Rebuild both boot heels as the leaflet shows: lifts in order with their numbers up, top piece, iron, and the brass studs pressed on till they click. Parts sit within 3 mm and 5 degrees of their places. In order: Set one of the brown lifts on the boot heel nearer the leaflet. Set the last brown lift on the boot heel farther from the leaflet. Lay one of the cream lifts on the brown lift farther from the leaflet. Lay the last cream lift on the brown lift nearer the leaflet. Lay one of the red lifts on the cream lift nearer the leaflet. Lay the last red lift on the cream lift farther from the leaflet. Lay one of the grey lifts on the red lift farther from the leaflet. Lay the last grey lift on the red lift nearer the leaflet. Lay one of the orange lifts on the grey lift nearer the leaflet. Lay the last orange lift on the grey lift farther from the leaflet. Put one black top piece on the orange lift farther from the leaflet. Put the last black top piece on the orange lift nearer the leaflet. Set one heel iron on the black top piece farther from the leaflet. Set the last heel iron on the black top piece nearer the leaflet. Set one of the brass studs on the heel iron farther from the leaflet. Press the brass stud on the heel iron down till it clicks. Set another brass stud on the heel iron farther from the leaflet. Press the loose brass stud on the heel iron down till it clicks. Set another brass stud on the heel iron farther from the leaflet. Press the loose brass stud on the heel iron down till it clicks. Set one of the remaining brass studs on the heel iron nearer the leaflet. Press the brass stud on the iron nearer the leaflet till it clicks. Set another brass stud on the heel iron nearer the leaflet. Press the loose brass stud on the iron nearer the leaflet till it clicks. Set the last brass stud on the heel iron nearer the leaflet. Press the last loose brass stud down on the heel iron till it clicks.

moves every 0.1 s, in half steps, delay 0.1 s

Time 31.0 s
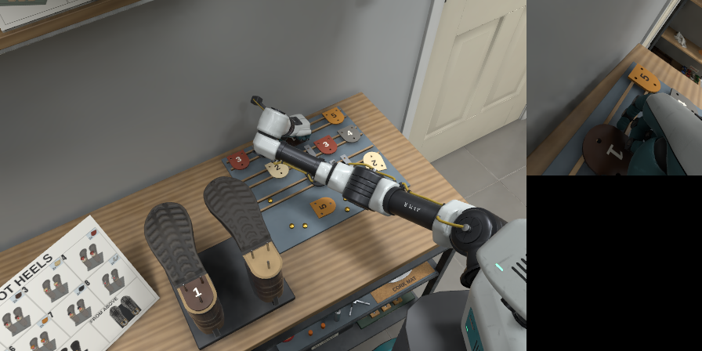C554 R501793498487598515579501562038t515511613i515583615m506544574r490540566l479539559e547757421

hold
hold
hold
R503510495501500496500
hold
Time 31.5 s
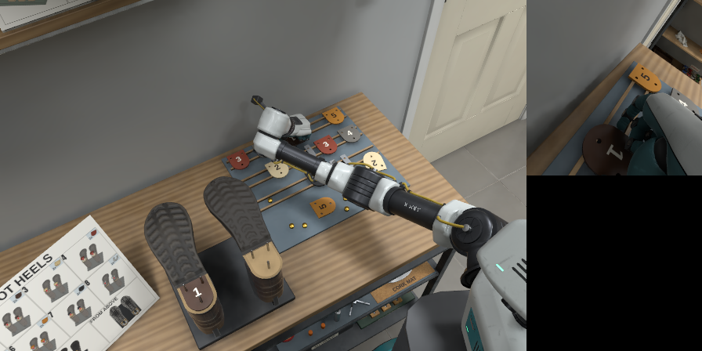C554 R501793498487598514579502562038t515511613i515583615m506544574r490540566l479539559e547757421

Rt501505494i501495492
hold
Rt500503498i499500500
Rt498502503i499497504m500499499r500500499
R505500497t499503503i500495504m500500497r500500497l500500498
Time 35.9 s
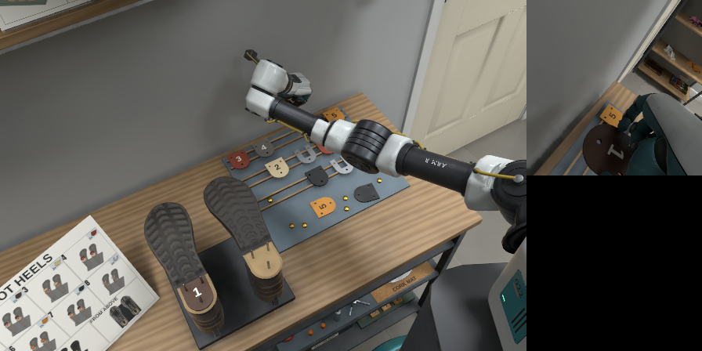C554 R501751498488598515579500562034t515513611i515580611m506545564r489543557l478541551e544708416

hold
hold
hold
hold
R505492497
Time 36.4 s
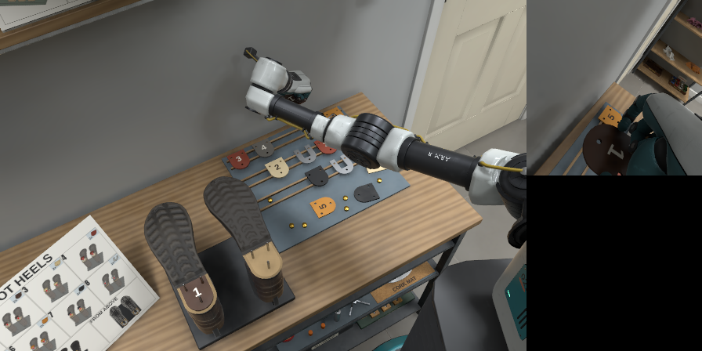C554 R501749498488598515579500562034t515513611i515580611m506545564r489543557l478541551e543704416

R503492495500496500500
R484482488500480500500
R465472476500464500500
R455464462500450500500
R454462452500444500500
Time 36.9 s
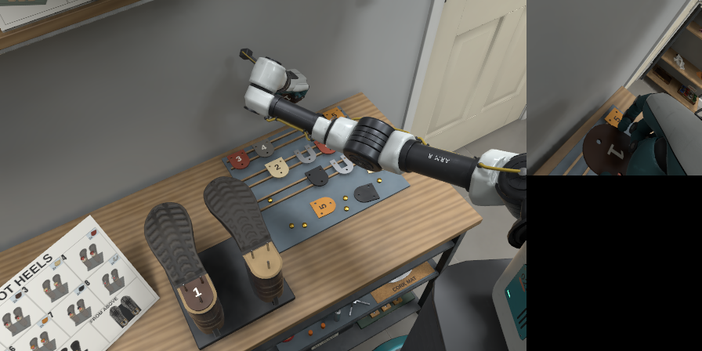C554 R497747496487598513570500571034t515513611i515580611m506545564r489543557l478541551e545708416

R458462441500440500500
R460460428501438502500
R466460416501436502500
R470462409501436502500
R477464403500436500500
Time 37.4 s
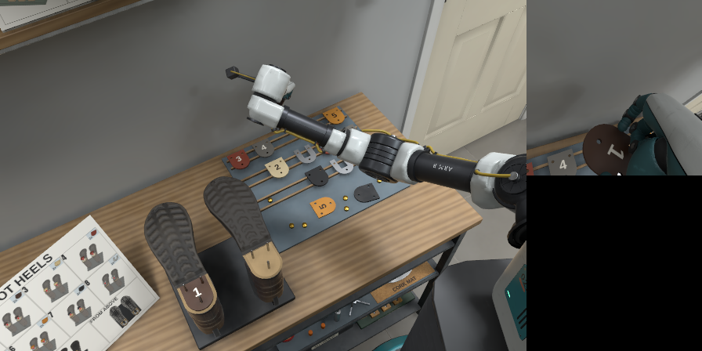C554 R485738479482598505523499597034t515513611i515580611m506545564r489543557l478541551e555721417

R481464397498436501500
R484464392498436501500
R487468388498436501500
R490470385498436501500
R494472382498434501500
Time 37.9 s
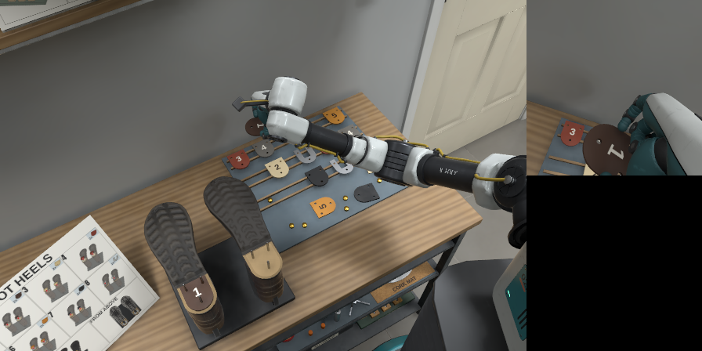C554 R480730452482598494466499594034t515513611i515580611m506545564r489543557l478541551e564728418

R498474381498436501500
R500476380496436501500
R500478382496436501500
R501480386498436501500
R503484387498436501500
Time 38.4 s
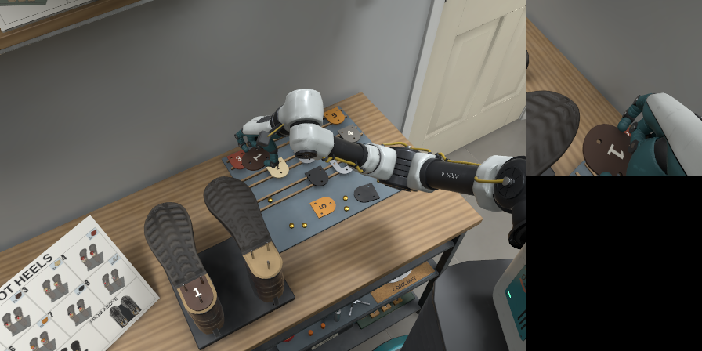C554 R480725422488598485420500560034t515513611i515580611m506545564r489543557l478541551e565731416

R505486391498436501500
R505488400498436501500
R504492404498436499500
R504496412498436499500
R505500424498436499500
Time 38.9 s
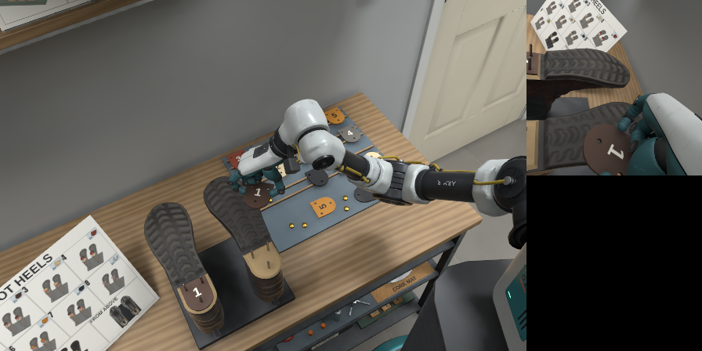C554 R481723394499598481400500506034t515513611i515580611m506545564r489543557l478541551e560735408

R505506439498436501500
R504510451498438501500
R502512467498446501500
R501510481498458501500
R500506492498474501500
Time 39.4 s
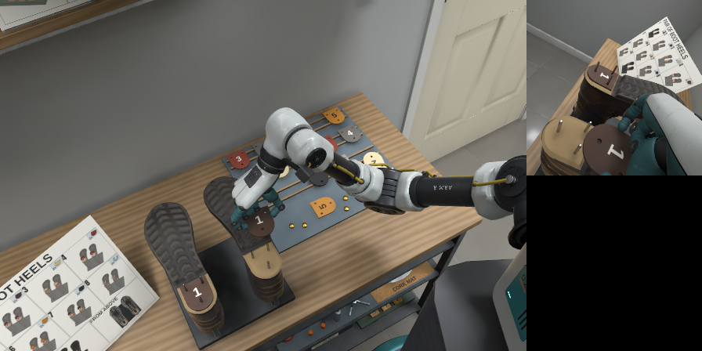C554 R482726380510598483412500452034t515513611i515580611m506545564r489543557l478541551e555734403

R501502498500488500500
R501498498500496500500
hold
hold
R505500478
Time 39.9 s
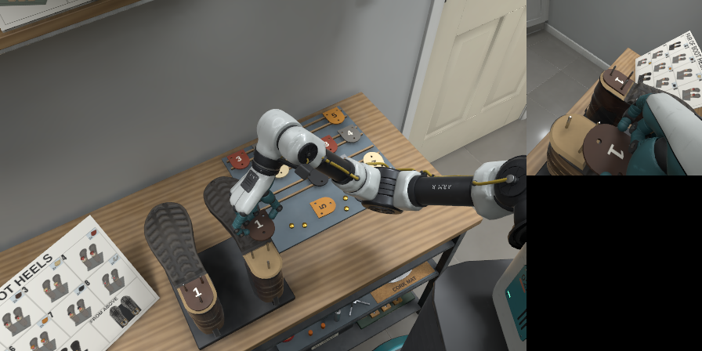C554 R482727379512598483419500441034t515513611i515580611m506545564r489543557l478541551e554733403

R507504457
R508506444502502501500
R509506446
R507510457
R506514469
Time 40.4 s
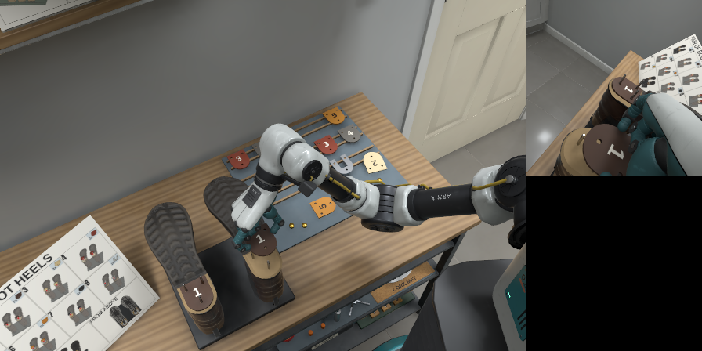C554 R483729370511598484418500442034t515513611i515580611m506545564r489543557l478541551e552738392

R504514484
R502512493
R501512498
R501512498
R503514495505500505500
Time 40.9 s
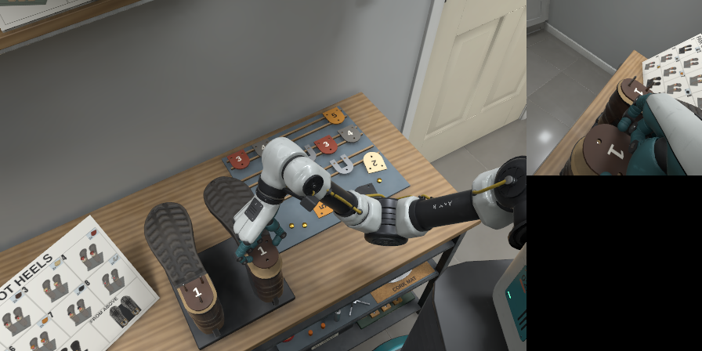C554 R484733366511598484418500442034t515513611i515580611m506545564r489543557l478541551e554741387

R503514495513500509500
R505518495515500510500
R505520495517500510500
R503514495
hold
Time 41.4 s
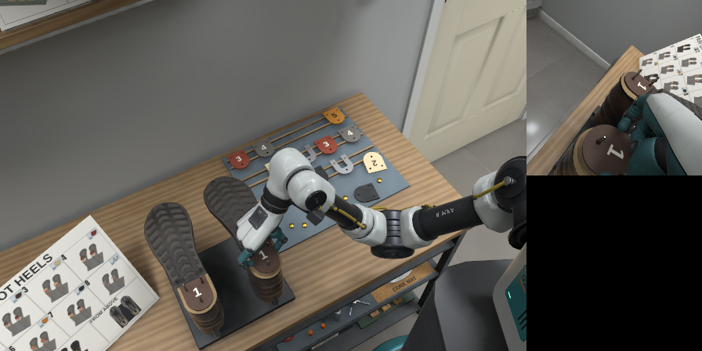C554 R484738366505600494418500443034t516513611i515580611m506545564r489543557l478541551e556745380

hold
hold
R503496497t500505499i501496499m500500499
R501494498t499500500i500499500m500500499
R501490498t500499503i500502504m500500501
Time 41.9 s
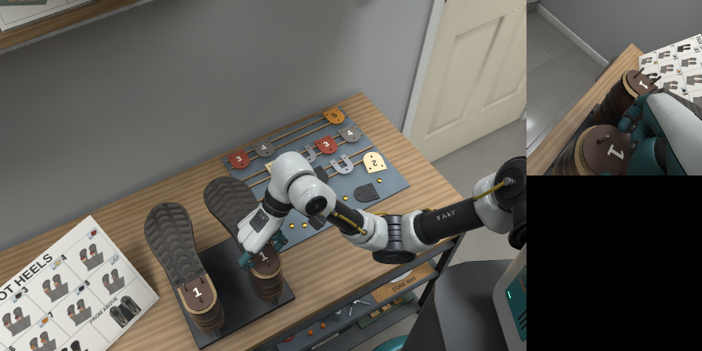C554 R484739366504600495418500442034t516513611i515580611m506545563r489543557l478541551e557746378

R501486498t500496506i500505507m500500501
R501482498t501493510i500509512m500499503r500500502l500500501
R501474498t500493510i500508510m500499505r500498503l501497503
R501456498501500502500t500494507m500500506r501496504l501498505
R502456499m500500506r501498504l501499503
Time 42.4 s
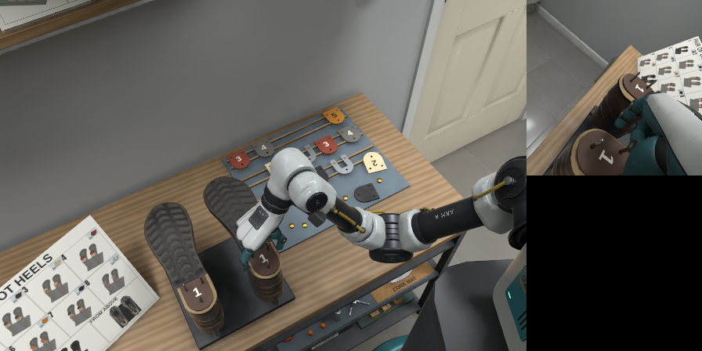C554 R484735366504600495418500442048t516505623i515591625m506544568r490541559l478539553e555744378

R502474499m500500505r500499503l501500502
Rr500500502l500500502
R501496498t499500500r500500502l500500502
Rr500500502
Rr500500502l501500502
R503488512t500503497i500496494r500500502
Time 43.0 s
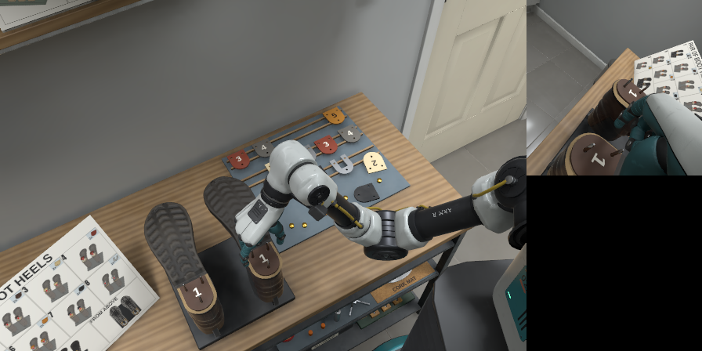C554 R484730366503600495418500442050t515503625i515591626m506544574r490540564l478539558e552742379

R505472536501500502500t500508490
R508458568503502503500t500506491i500496492l500500501
R508452595505502503500i500496492
R509456611505502505500i500499500
R507466622505504505500t500501498i500500501r500501499l500500499
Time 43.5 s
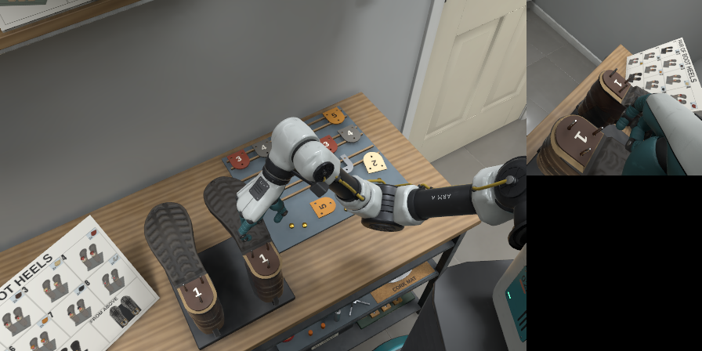C554 R484724379502600497418500443039t515510616i515583616m506544574r490540566l479539560e553736398

R505484623505504503500t500501499i500499499r500501500
R503500623505504503500r500500499
R501520622505504505500m500500499
R500538620505504505500
R500554612505502505500l500501499
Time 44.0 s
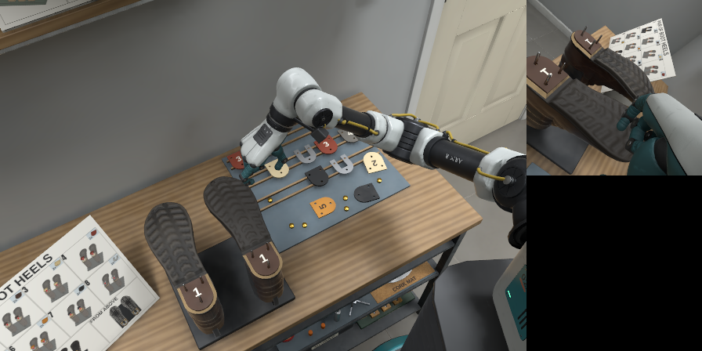C554 R485722412498600502416500446037t515511614i515582615m506544573r490540565l479539559e571718430

R500566603505502505500
R500578595507502504500
R501588591507504502500
R501594582505504503500
R503600576505502503500
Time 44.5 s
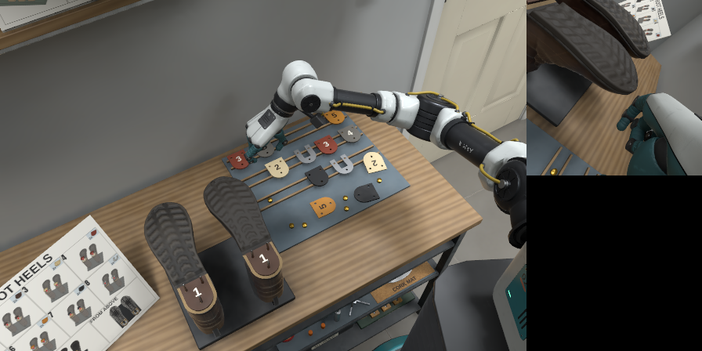C554 R485741439495600507415500447037t515511614i515582615m506544573r490540565l478540558e582712438

R506604569507502504500
R509608564507504504500
R515610556507504504500
R519608547507504504500
R522592536507504504500
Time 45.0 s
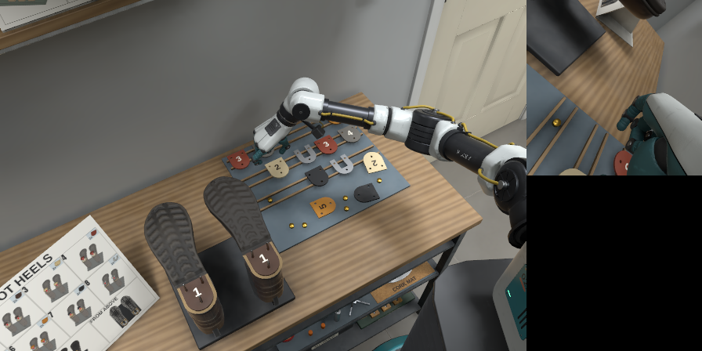C554 R486769458493599511413499450037t515511614i515582615m506544573r490540565l478540558e582720433

R523568523507502504500
R520540511507502502500
R513518501
R506504498
hold
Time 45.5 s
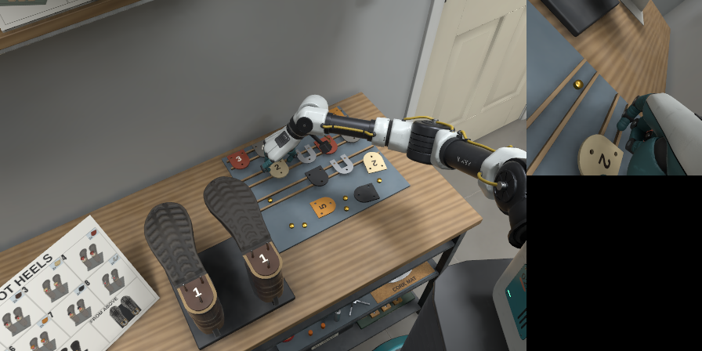C554 R490786465491598516412500452037t515511614i515582615m506544573r490540565l478540558e583725430

hold
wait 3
R501494496
hold
R501494498
hold
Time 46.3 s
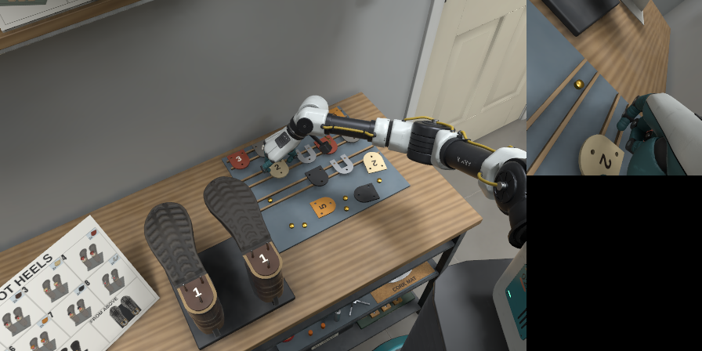C554 R490786465491598516412500452037t515511614i515582615m506544573r490540565l478540558e583725430

hold
R501496498
R500506500
R500520506502502499500
R500528508
R502526506
R502520501
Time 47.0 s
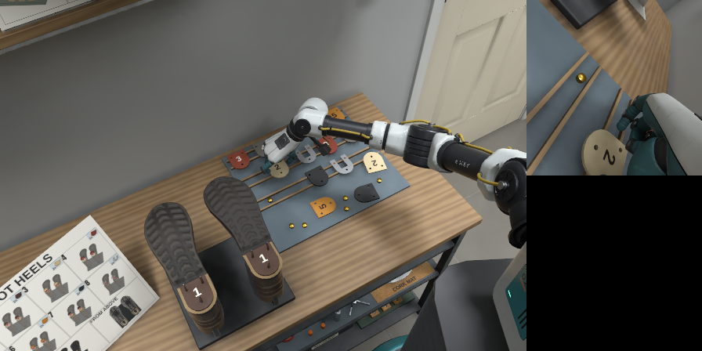C554 R490790466491598517412500453037t515511614i515582615m506544573r490540565l478540558e580726428

R501516498
R501508496
hold
R503500497t501501500
hold
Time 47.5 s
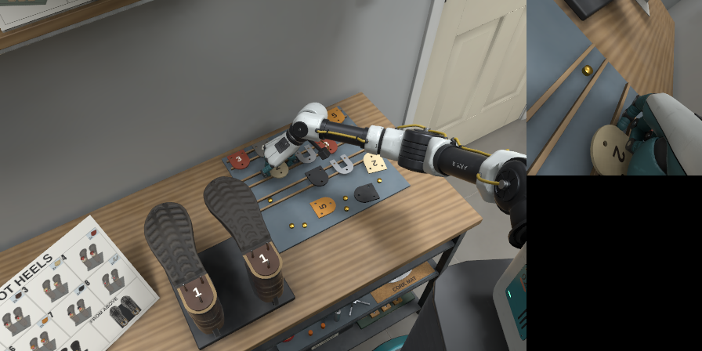C554 R490794466491598517412500452038t515511614i515583614m506544573r490540565l478540558e577727426

hold
Rt501502500i500498500
Rt501506499i501494499m500500498r500501498
R503498497t501509499i501491499m500500497r500500497l501500498
Rt501511499i501490498m500500497
Rt502510499m500500497r500500497l501501498
R501494498m500500497r500500497l500500498
R501490498m500500497l500500498
